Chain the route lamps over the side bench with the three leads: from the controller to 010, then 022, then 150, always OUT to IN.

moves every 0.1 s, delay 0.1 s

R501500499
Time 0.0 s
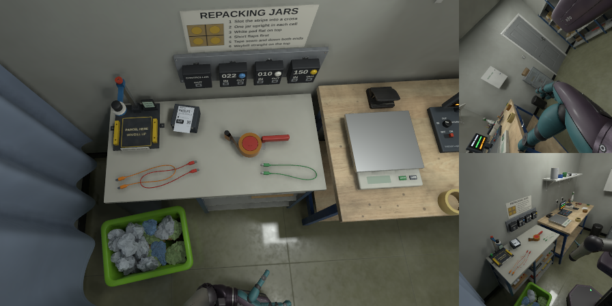C572 R539770221582498557557506418096t515488623i521606624m504606625r487607622l472604602e452694189

B503500500
B511501500
B522501500
B533502500
B543503500
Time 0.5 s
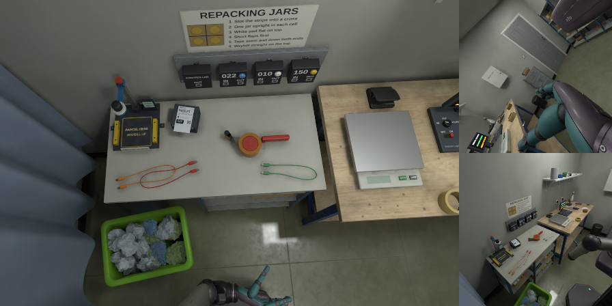C572 R539770228582498557557506418096t515488623i521606624m504606625r487607622l472604602e453694197

B552504500
R501500501 B559504500
B564504500
B567504500
B568504500
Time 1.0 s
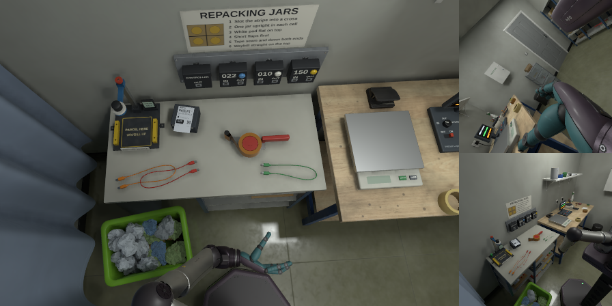C572 R542770256582498557557506418096t515488623i521606624m504606625r487607622l472604602e455694220

B568504500
B565504500
B560504500
B554504500
B546503500
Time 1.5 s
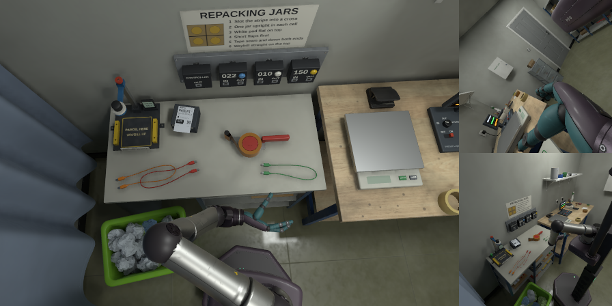C572 R545770292582498557557506418096t515488623i521606624m504606625r487607622l472604602e458694260

B537502500
B526502500
B516501500
B508501500
B513503500
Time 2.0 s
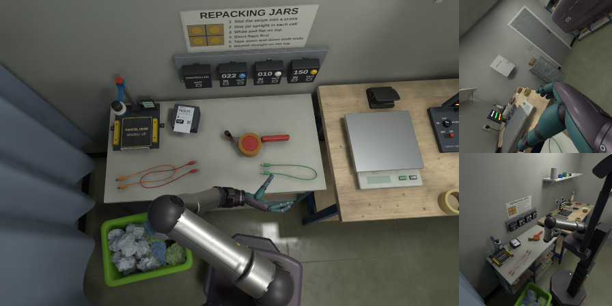C572 R546770305582498557557506418096t515488623i521606624m504606625r487607622l472604602e459694272

B527506500
B543509500
B552511500
B552511499
B543509499
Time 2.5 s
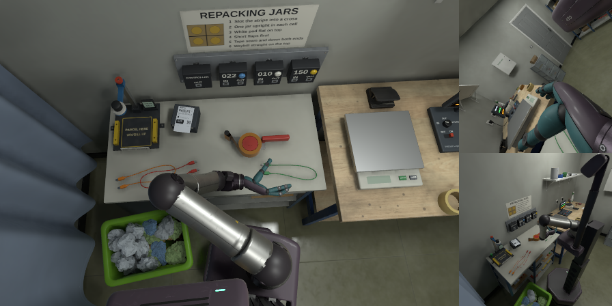C572 R545770323582498557557506418096t515488623i521606624m504606625r487607622l472604602e458694288

B528506500
hold
hold
hold
hold
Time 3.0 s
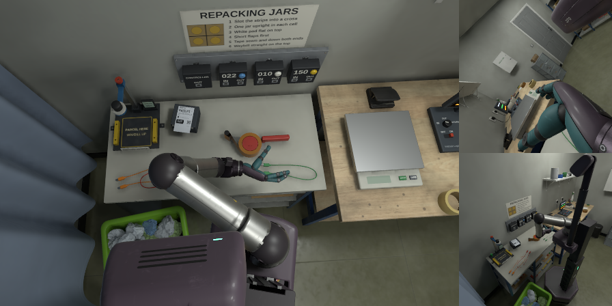C572 R544770332582498557557507418096t515488623i521606624m504606625r487607622l472604602e457694300

hold
hold
hold
hold
hold
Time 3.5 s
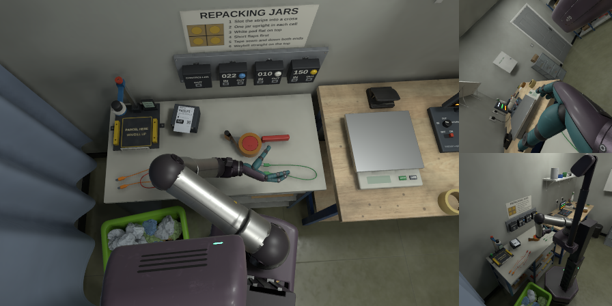C572 R544770333582498557557506418096t515488623i521606624m504606625r487607622l472604602e458694301

Rm500498500
Ri498500500m500481499r500489501l500498501
Ri496500500m500456485r500458494l502476507
Ri495500500m502444462r502436467l506446496
Ri496500500m502457456r503447447l507438468
Rm502481467r502475452l504461454
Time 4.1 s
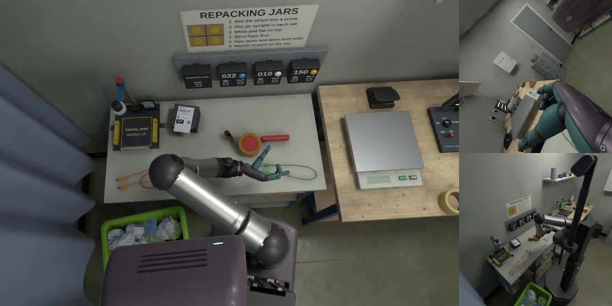C572 R544770333582498557557506418076t515488623i517605624m505554601r488552605l476565606e458694301

Rl502487464
Rm500498493
Rt500501501i500498501m500500496r500500498l501500494
R497500499499498500500t500512501i500483501m500500497
R490501498498494499500i500484501
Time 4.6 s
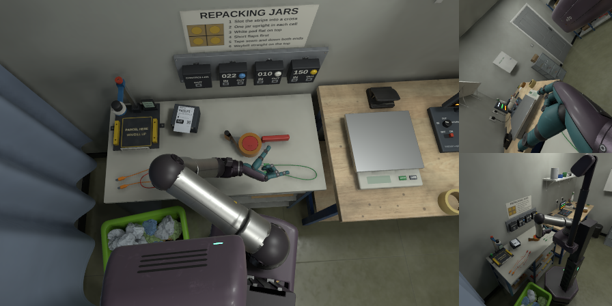C572 R544770333582498557557506418070t515488623i515604624m506543575r490540567l479539562e458694301

R477504497495488497500t500514501i500487500
R464506496492481495500i500489500l500500499
R452508496489475494500t500505498i500487500
R444509496487470493500t500509499i500487500
R441510496486468493500t500511500i500490500e477507447
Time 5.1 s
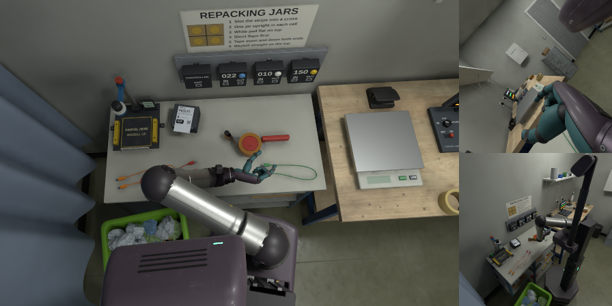C572 R532772333569501573573497431041t515505624i515579625m506544575r490540566l478539560e453695293

R439510497486467492500t500512500i500495500e479506445
R438510498486467492500t500511500i500496500
R438510498486466492500t500499500
R438510498485466492500t501511499i501484497m500500498r500501498l501500499
R439510498485466492500t500503500i499500500m501500500r500501500l501500500
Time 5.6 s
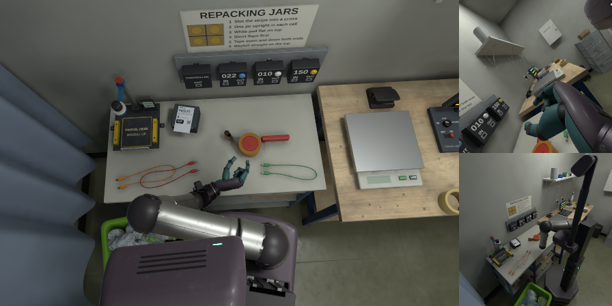C572 R507776334533512594593479470025t515517624i516571625m506544574r490540566l478539560e445697274

R438510499485467492500m500500501
R438510500486467493500t499500500i499508501m500500501
R438509501486467493500e502489477
R439509501486466493500e504486487
R439509502485466492500
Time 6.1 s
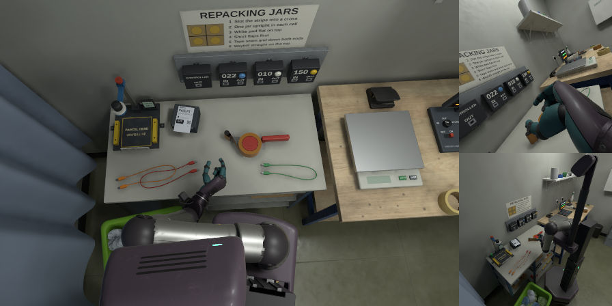C572 R482781334493529595593468517020t515522624i515571625m506544575r490541566l479539560e444695260

R438509502485466492500
R438509503485466492500e508481506
R437510503486467493500e508482510
R437513504487469493500
R436517505487470494500
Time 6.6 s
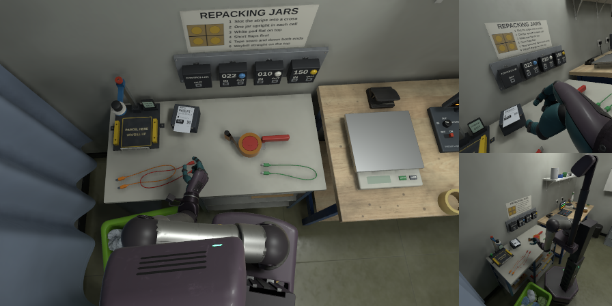C572 R456785335458549577572467561020t515522624i515571625m506544574r490541566l479539560e446688259

R436521505488472494500
R436524505489473494500
R436526506489474494500
R435527506489475494500
R435527507489475494500
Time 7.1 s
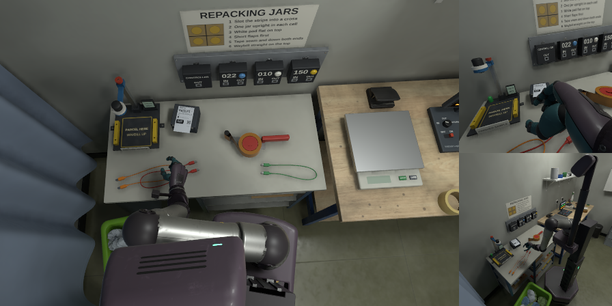C572 R428796336439564546540475588020t515522624i515571625m506544574r490541566l479539560e447688263

R435527507489476494500
R435527507489476494500
R434527507489476495500
R437528507490476495500
R441529507490476495500
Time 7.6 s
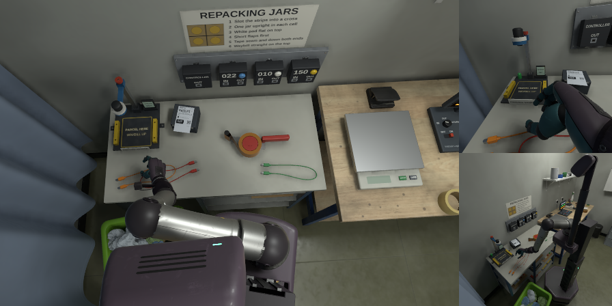C572 R402807337434573515508487599020t515522624i515571625m506544574r490541566l479539560e446693273

R452528506491479495500
R467528503492483496500e514516557
R479526500494486496500e531514583
R485522500495489498500e550518605
R489518501496491499500e561526606
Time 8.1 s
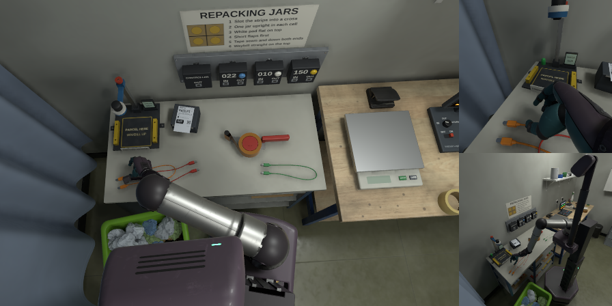C572 R389818336438578494486497599020t515522624i515571625m506544574r490541566l479539560e449698288

R490509504497493500500e561530590
Re545524559
hold
R499497503
hold
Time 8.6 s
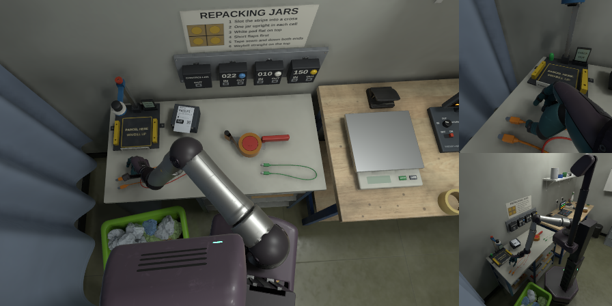C572 R386822337439578486478500598020t515522624i515571625m506544574r490541566l479539560e468706318

hold
hold
R498501498t500504500i500496500
R495504495e491504492
R488508491t500504500i500496500e482508484
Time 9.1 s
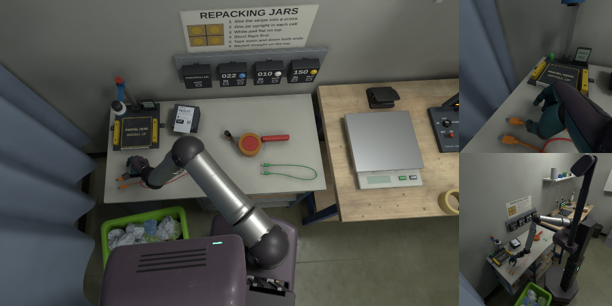C572 R386822337439578486478500598017t515524624i515570625m506543574r490541566l479539560e469707319

R483511488t500503499i500496499r500500499e475509476
R479514486500499501500t501515496i502485496m500500498r500500497l500500498e472511471
R479515486t500504499i500495499m500500499r500500499l500500499e472514470
R483516488t501513496i502487496m500500498r500500498l500500498e476517474
R488514492t500498501i499502501m500500501r500500501l500500501e482516480
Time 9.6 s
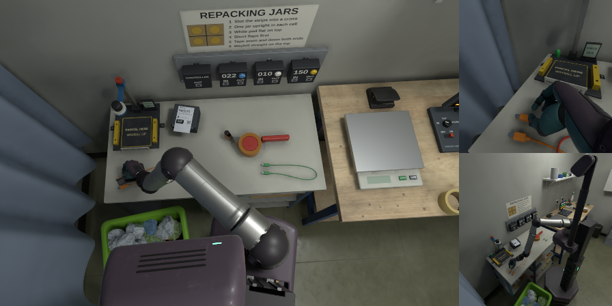C572 R379827333438577485477500597001t515535622i516559623m506543573r490540565l479539558e461710312

R494512495t500493502i499507502e488513486
R497509497r500500502
Ri499507502
hold
R501501499t500499501
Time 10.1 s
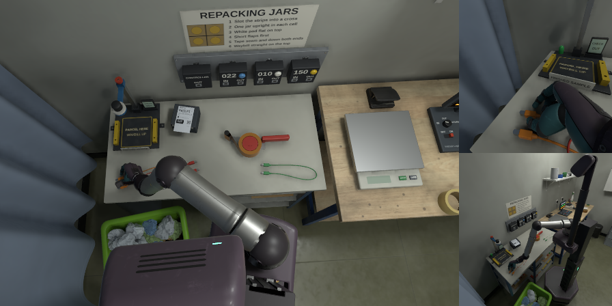C572 R376831331438577485477500597011t515528624i515565625m506544574r490540566l479539559e456715306

hold
hold
R501499499
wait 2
R501498498
R502498498
hold
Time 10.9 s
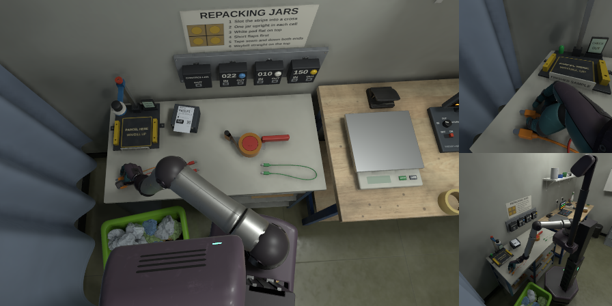C572 R376831331438577486477500597012t515528625i515566625m506544574r490540566l479539559e456715306

hold
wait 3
R501501499
hold
R501502499
R501502499
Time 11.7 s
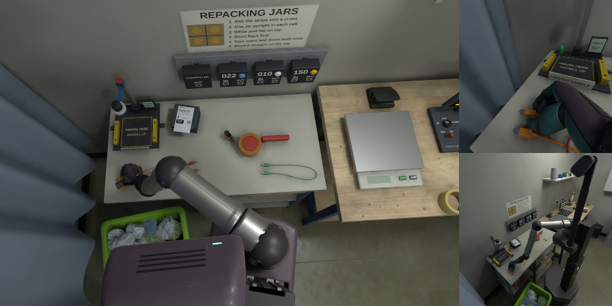C572 R376832331438577486477500597012t515528625i515566625m506544574r490540566l479539559e456715306

R501502499
R501503499
hold
R501502499
R501502499
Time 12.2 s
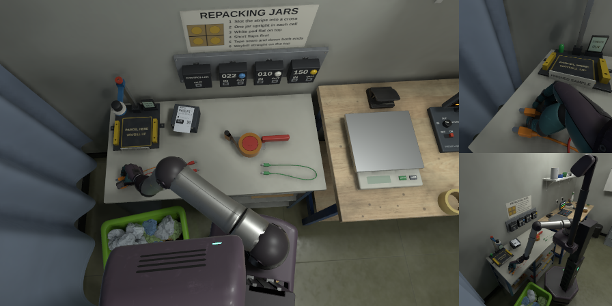C572 R376833331438577486477500597012t515528625i515566625m506544574r490540566l479539559e456716306

R501503499
hold
R501503499
R501503499
R501499499t499499500
Rt498499500
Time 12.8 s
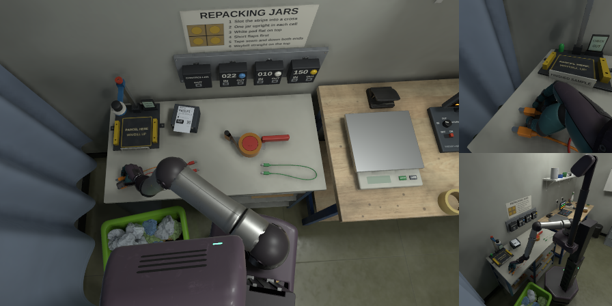C572 R376834331438577486477500597012t516528625i515566625m506544574r490540566l479539559e456717306

hold
hold
hold
Rt498499500
Rt498499499
R501498499
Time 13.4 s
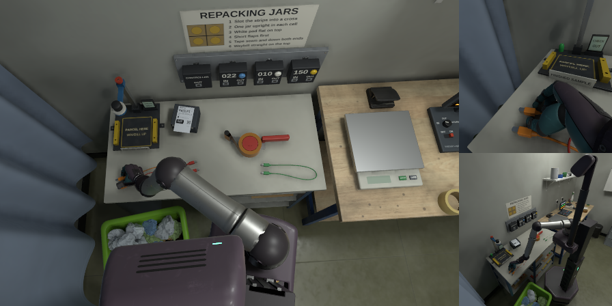C572 R376833331438577485477500597012t516528625i515566625m506544574r490540566l479539559e456717306

R501497499t498499500
hold
hold
Rt501501500
hold
